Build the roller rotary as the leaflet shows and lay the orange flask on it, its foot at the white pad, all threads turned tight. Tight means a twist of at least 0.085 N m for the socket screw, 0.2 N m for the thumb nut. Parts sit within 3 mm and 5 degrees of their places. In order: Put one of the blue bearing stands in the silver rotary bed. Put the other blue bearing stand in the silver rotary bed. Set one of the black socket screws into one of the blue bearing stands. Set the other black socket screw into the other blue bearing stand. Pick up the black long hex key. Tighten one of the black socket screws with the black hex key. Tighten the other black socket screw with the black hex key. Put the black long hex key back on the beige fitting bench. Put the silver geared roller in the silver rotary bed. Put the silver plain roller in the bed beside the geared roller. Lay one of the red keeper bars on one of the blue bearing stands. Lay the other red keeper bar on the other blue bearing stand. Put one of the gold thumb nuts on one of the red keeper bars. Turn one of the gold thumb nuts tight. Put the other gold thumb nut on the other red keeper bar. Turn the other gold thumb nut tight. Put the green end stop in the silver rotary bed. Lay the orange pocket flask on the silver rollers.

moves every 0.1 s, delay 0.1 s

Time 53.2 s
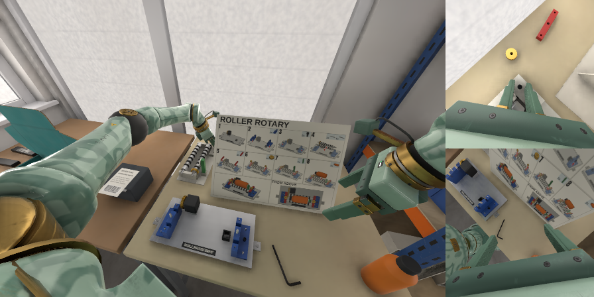C539 R561575299474593526569500572098e618555234 L494622406541590513530500405022e441553336 E532539

hold
hold
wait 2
L499486498
L498471496
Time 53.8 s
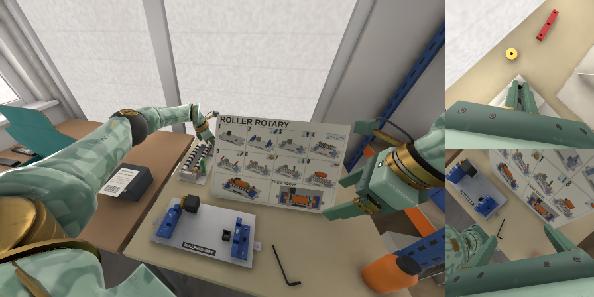C539 R561575299474593526569500572098e617555234 L494622406541590513530500405009e440551336 E532539

L490462485
L482461471
L474465459
L470470452
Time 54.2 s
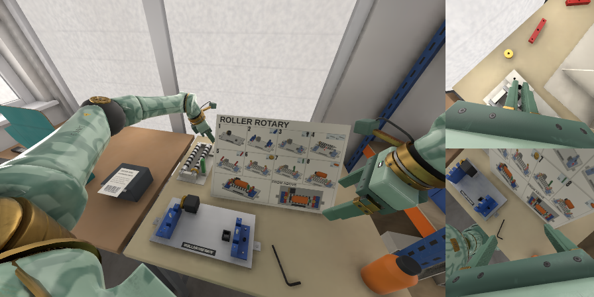C539 R561575299473593526569500572098e617555234 L490608400541590514531501405009e427543334 E532539

L470473452498501501500
L472476456
L478482465
L485487476
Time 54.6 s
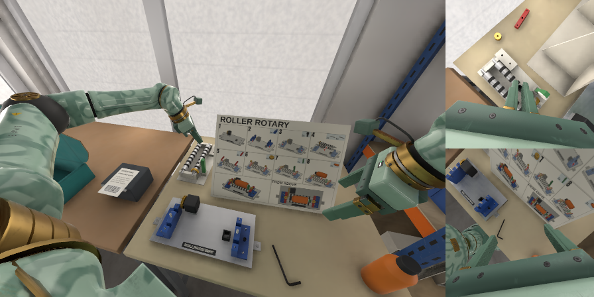C539 R561575299473593526569500572098e618555234 L477596380541590513531500405009e403538322 E532539

L492492486
L496496492
L498498496500500500500
hold
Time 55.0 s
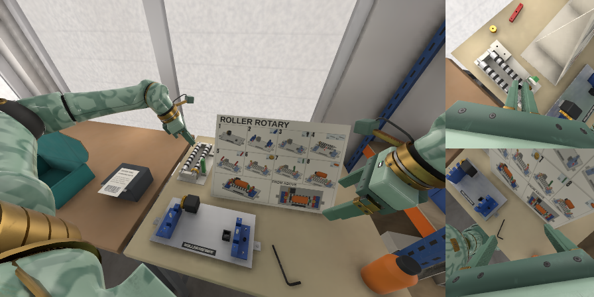C539 R561575299473593526569500572098e618555234 L473593373540591512530499405009e397539317 E532539

hold
hold
R500498499 L500498499
R500493499e502487497 L499493499e499496499
R500487499e502476494 L499487499e499492498
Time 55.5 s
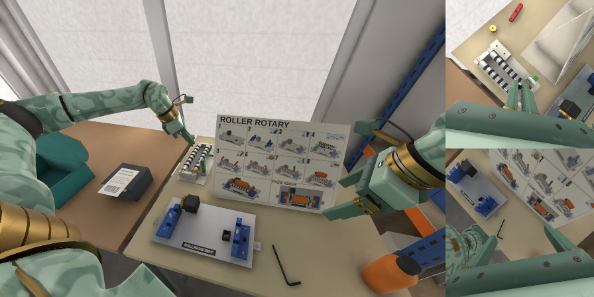C539 R561575298474593526569500572098e618555234 L473592372541591513530500405009e396539316 E532539

R499482499e500470493 L499482499e500487498
R499477499501500500500e499467493 L499477499e500483498
R500473499e499465493 L500473499e500482498
R501473499e499466494 L500473500501500500500e501481498
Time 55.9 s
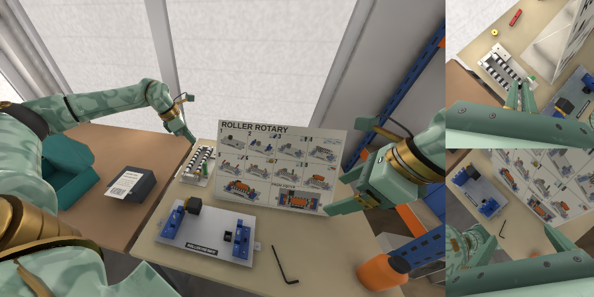C539 R563574301474593526569499572098e619550234 L474592375541590513530500405009e398541318 E532539

R501477499e498471495 L500477500e501482499
R500479500e497474496 L500479500e501482499
R500479500e497474496 L500479499e501481499
R500477499e497472496 L500477499e501480499
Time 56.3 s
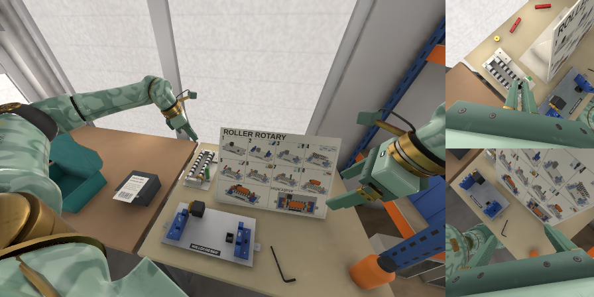C539 R564573303474593526569499572098e620546234 L476591377541590513530500405009e400542320 E532539

R500477499e498472496 L499478500e501480499
R500480500e498475497 L499480500e501482499
R500481500e498477497 L500481500e501484499
R500481500e498477497 L500481500e502483500
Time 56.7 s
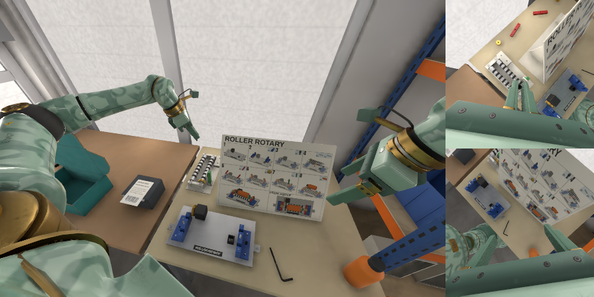C539 R566573306474593526569499572098e621543235 L477590380541590513530500405009e402543322 E532539

R500479499e498476497 L500480499e502483500
R500479499e498475497 L500479499e502483500
R501479500e498474497 L500479500500500500500e502482500
R501480500e498474498 L500479500e502482500
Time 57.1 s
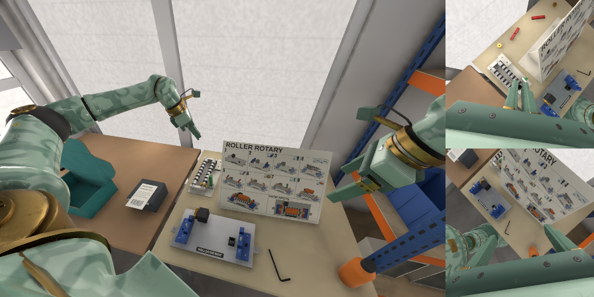C539 R567573308474593526569499572098e621540235 L478591382541590513530500405009e404544324 E532539

R500482500e498476498 L500482499e502484500
R500487500e499479498 L500487499e502486500
R500493500500500500500e499487499 L500494500500500500500
Re500495499
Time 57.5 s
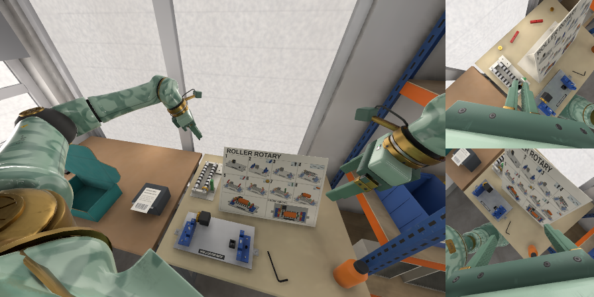C539 R568575309474593526569499572098e621540236 L479592383541590513530500405009e405546324 E532539

hold
hold
hold
E502502
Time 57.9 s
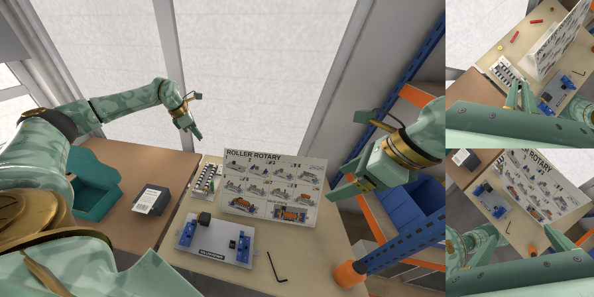C539 R568576309473593526569499572098e621540235 L479593383541590513530500405009e405547325 E532539

R500499499 E515519
E536547
E556573
E564583
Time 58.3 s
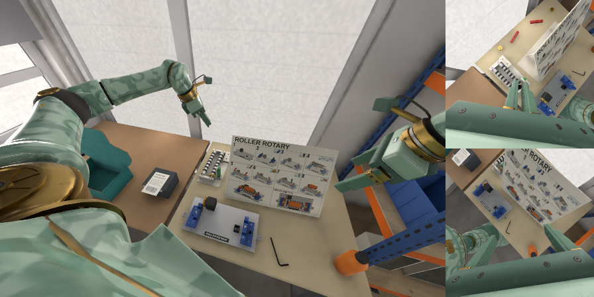C545 R575573304476593528575499566098e621538226 L493591386542590509522500402009e414544334 E537545

E555571
hold
hold
hold
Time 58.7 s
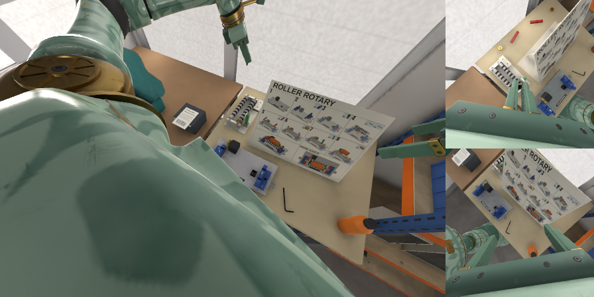C561 R590568291483593533588499548098e618532204 L527585388543590500500500400009e439539354 E550561

hold
hold
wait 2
L494508491500503500500
L487518482500506500500
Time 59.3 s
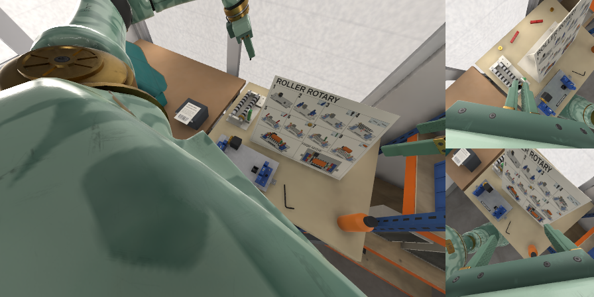C562 R590568290483593533588499547098e617532203 L528587386543590499497500400009e439539355 E550562

L481528472500508500500
L477536466500510500500
L474540462500511500500
L473541461500512501500
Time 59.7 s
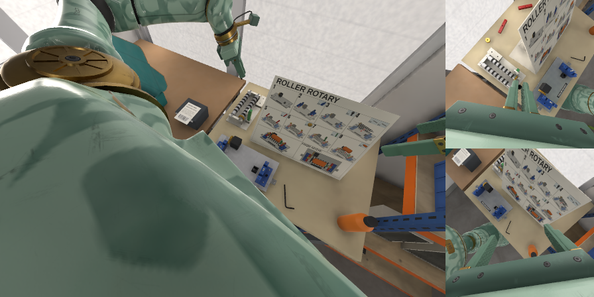C562 R590567290483593533588499547098e618532203 L518602373542590493483501401009e428539350 E550562

L473542461500512501500
L473542461500512501500
L473542461500512500500
L473542461500512500500
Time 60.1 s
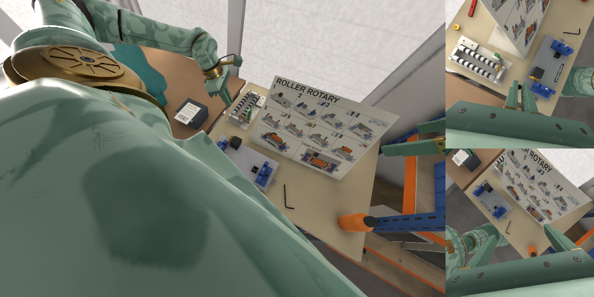C562 R590567290483593533588499547098e618532203 L508618357540591487467501405009e422539347 E550562

L473542461500512500500
L474542462500511501500
L480542467500509501500
L486542474501507500500
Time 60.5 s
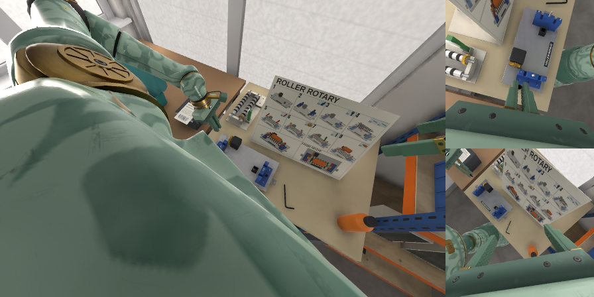C562 R590567290483593533588499547098e618532203 L496637340537591480452500412009e420540345 E550562

L494535484501504500500
L500525492
L502515497
L501508499
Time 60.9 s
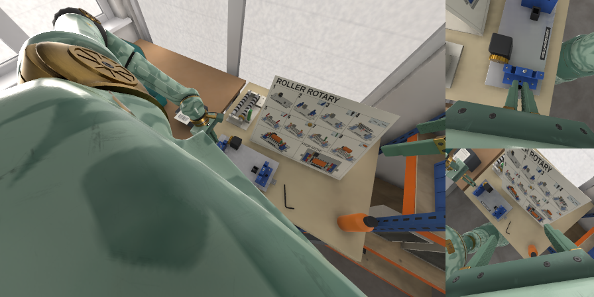C562 R590567290483593533588499547098e618532203 L494651334536591478447501415009e424547347 E550562

hold
L500500500
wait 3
L501500499
L502501497499501500500
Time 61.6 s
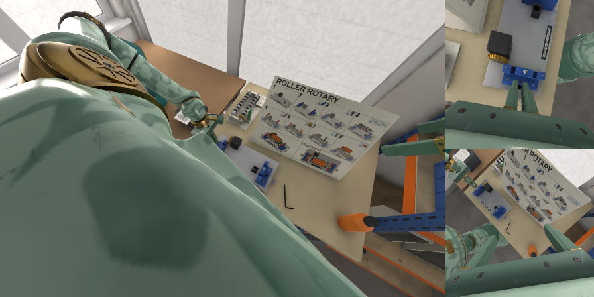C562 R590567290483593533588499547098e618532203 L495652334536591479447501415009e425549347 E550562

L503502496
L503502496499500500500
L503502496
L502504497499500500500
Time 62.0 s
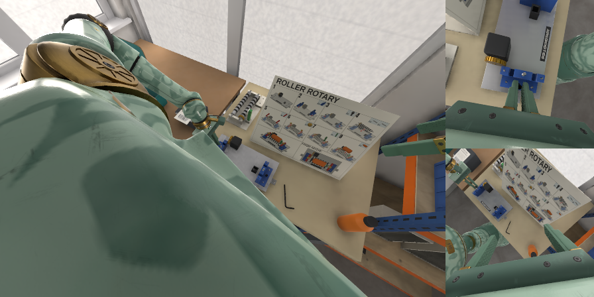C562 R590567290483593533588499547098e618532203 L496653333536591477447500415009e426550347 E550562

L501505498
L500505499
L499505500
L499506500
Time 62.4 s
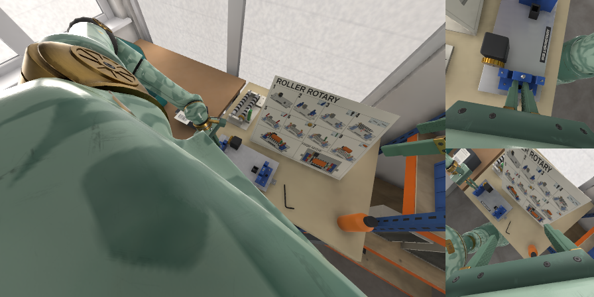C562 R590567290483593533588499547098e618532203 L496655332536590476447499415009e427552348 E550562

L500506500
L500505499
L500505500
L500505500
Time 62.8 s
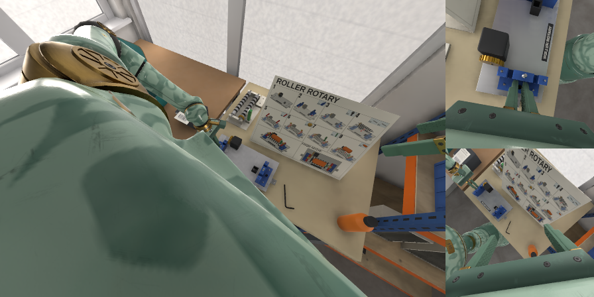C562 R590567290483593533588499547098e618532203 L496658332536590476447499415009e428554348 E550562

hold
L500500500
hold
hold
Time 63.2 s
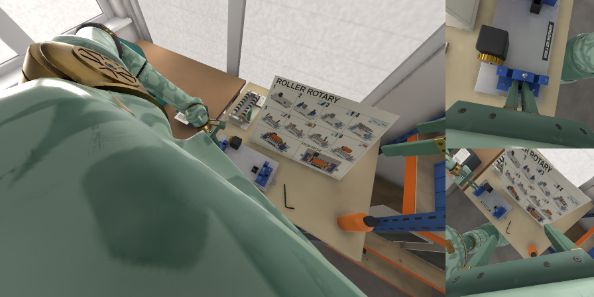C562 R590567290483593533588499547098e618532203 L496658332536590476447499415009e428554348 E550562

hold
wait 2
L500500500500500500510
L501500500500500500508
hold
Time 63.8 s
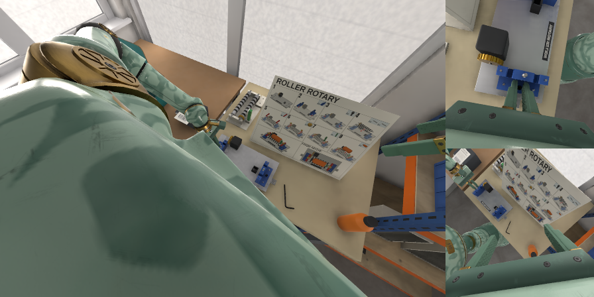C562 R590567290483593533588499547098e618532203 L496659332536590476447499415019e428554348 E550562

L500499500
hold
hold
R497512500498503500460 L500487500
R493527500497505499460 L501473500500499500500
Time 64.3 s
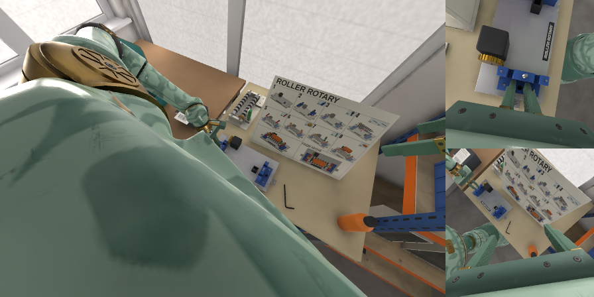C562 R590567290483593533588499547098e618532203 L496658332536590476447499416017e429554348 E550562

R489542499495508499460 L505462501500496500500
R486553498493511499461 L511456502500492499500
R486558499493512498500 L522454506500484498500
R485559499493512498500 L532455510499476497500
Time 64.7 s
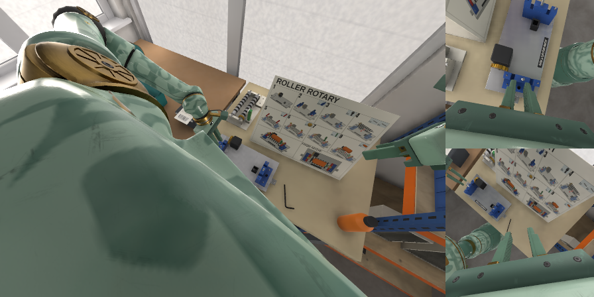C562 R585588290489596526594502534019e616542208 L500641333538590480455500411017e422544346 E550562

R485560499493512498500 L537459512499472496500
R485560498492512498500 L537464512500471495500
R484559498492512498500 L530473509500477496500
R484559499493512498500 L521481506500484497500
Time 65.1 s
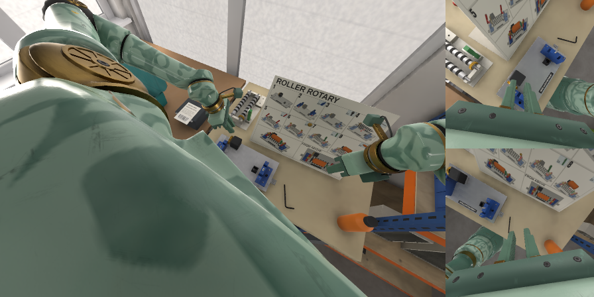C562 R579611289494598517598503518019e612552214 L514625338547588496490500401017e423543347 E550562

R484559499493512498500 L512488504500490498500
R485559498493511499500 L506494502500495499500
R486556498494511499500e475534513 L503497500
R487550498495510498500e474531511
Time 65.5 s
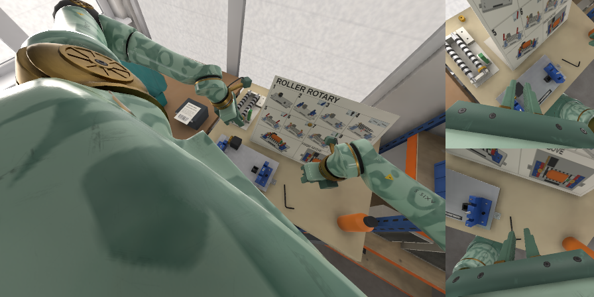C562 R572638289498600506600502500019e604566222 L520620340550587504507500400017e426545348 E550562

R491538498496506498500e480522508
R496526499498503499500
R499516500
R500509500e498501501
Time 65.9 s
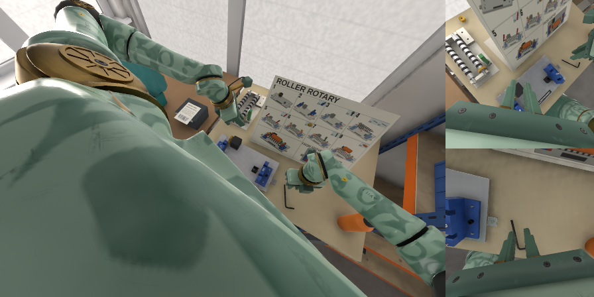C562 R568655288500600499599500489019e595576226 L520619340550587504507500400017e426545348 E550562

hold
R501500500
hold
hold
hold
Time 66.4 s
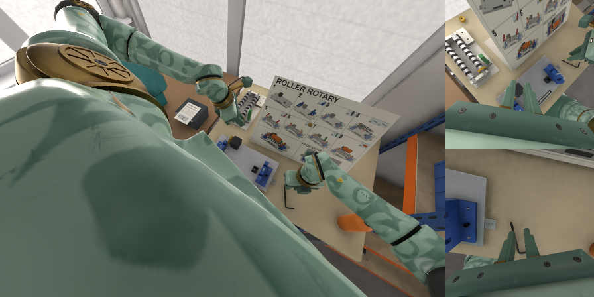C562 R568658289500600500599500489019e594576226 L520619340550587504507500400017e426545348 E550562

R499501500
R497502499
R496503499500501500500
R496504499
R496504499500501500500
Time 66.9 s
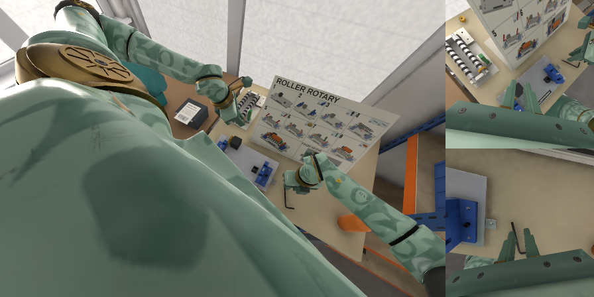C562 R567659288500600500599500488019e593577226 L520619340550587504507500400017e426545348 E550562

R496504499
R496504499
R496503499501501500500
R496503499e499499502
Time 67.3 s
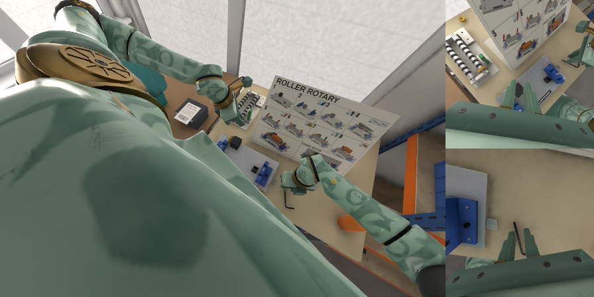C562 R565661288500600500599500487019e592578227 L520619340550587504507500400017e426545348 E550562

R497504499e499498503
R498505499e498500503
R498505499500501500500e498501502
R498505499
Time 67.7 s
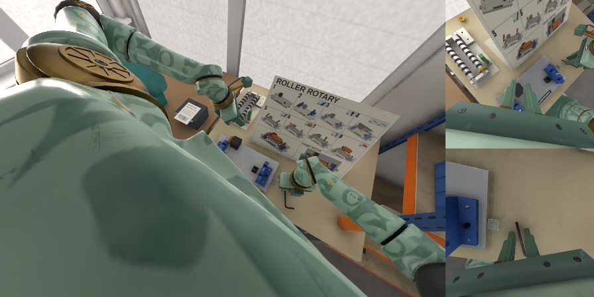C562 R564663288500600500599500487019e592578227 L520619340550587504507500400017e426545348 E550562

R499505499
R500505500
R500505500
R500500500
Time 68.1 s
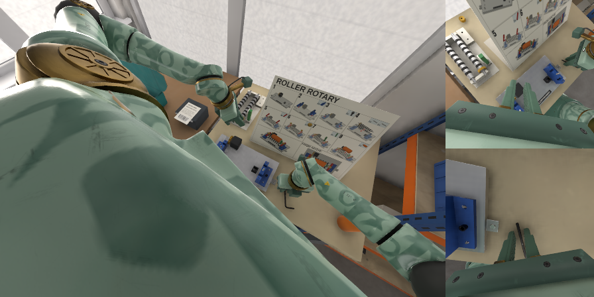C562 R564665288500600500599500486018e591579228 L520619340550587504507500400017e426545349 E550562

hold
hold
hold
hold
hold
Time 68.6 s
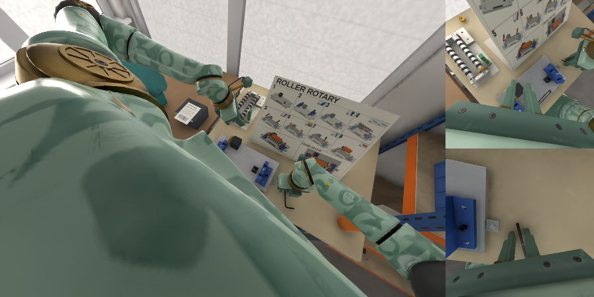C562 R564665288500600500599500486019e591579228 L520619340550587504507500400017e426545349 E550562

R500500500500500500482
hold
hold
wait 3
R500488500 L504498497504506499505
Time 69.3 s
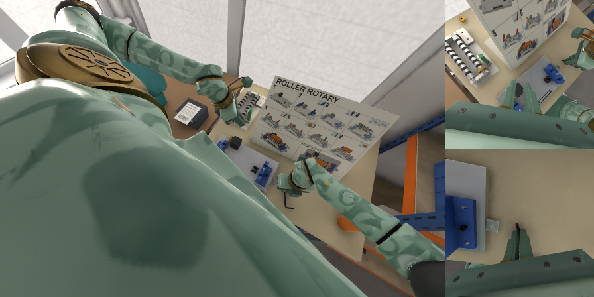C562 R563665288500600500599500486005e590579228 L520619340550587504507500400017e426545348 E550562

R500474501500502501500 L508495495508513497500
R500465503498509504500 L512492493512519495500
R499462507495518508500 L515491490515524494500
R499467511493525511500 L517490488517527494500
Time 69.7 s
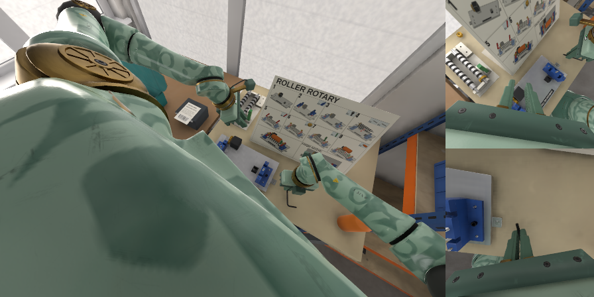C562 R564656288498600500598502480005e594575227 L523617338554584504490511401022e427545349 E550562

R499475513492530513500 L518489488517528493500
R498479514492532514500 L518489488517529493500
R498479515493532514500 L517489487518529493500
R499478515493532513500 L517489487518529493500
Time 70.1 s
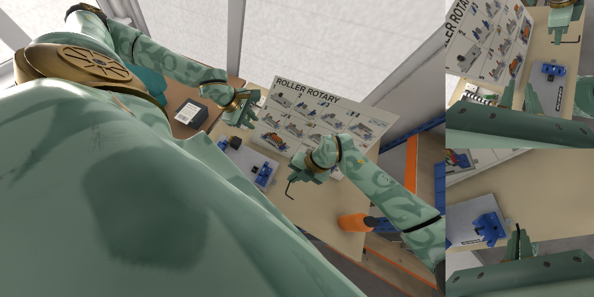C562 R563642295474596493575515435005e594572230 L532612332565576499450542424022e430548350 E550562

R499478516492532513500 L517489487518529493500
R499479517492532513500 L517489487517529493500
R499479517493532513500 L517490487517529493500
R500478517493532514500 L517489487518529493500e514497507
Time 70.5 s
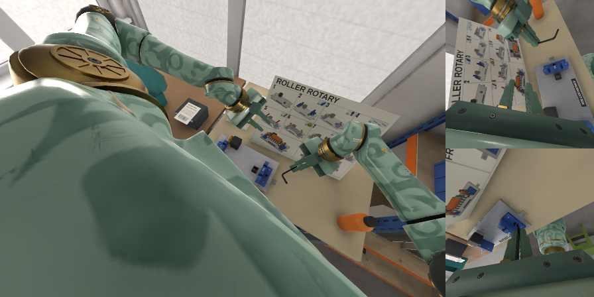C562 R563632302453588499531516406005e593573231 L540608326570570488431564466022e434549352 E550562

R501478517493531514500 L516490486518528493500e516496507
R501480516493529512500 L516492486516526493500
R500482515494526510500 L516495487513523494500
R500486512496520508500 L515501491509515497500
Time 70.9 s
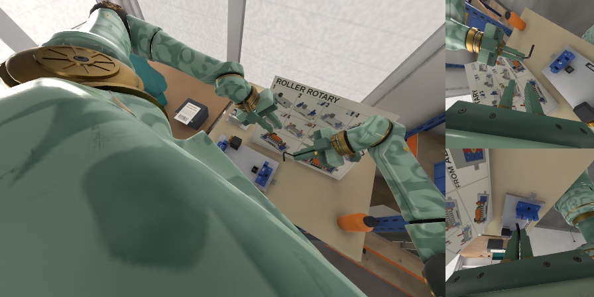C562 R564623310440579515484506401005e593575229 L547604320571567477434574512022e442548355 E550562

R500491507497514506500e497508496 L513507493504507499500
R500495504498508504500 L509507495
R500497502499504502500 L505504497
L502502499
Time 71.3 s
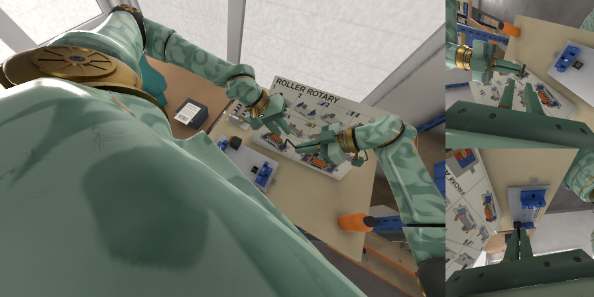C562 R564620313437574522466500406005e592577228 L551606318569567474437574523022e447550356 E550562

hold
hold
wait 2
L502502497500501498500
L504504494499502496500
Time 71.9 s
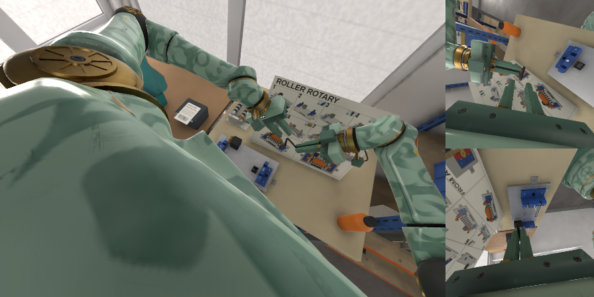C562 R564619313437574523465500406005e592577228 L552607318569567474437574523022e448550356 E550562

R500499500 L503503496
hold
hold
hold
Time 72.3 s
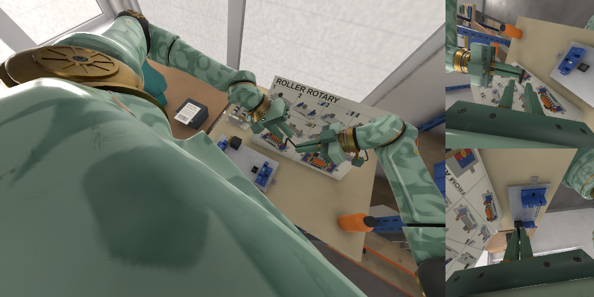C562 R564619313437574523465500406005e592577228 L553608316571564472440577524022e449552355 E550562

L505504497
L511509495
L514512495
L515513495
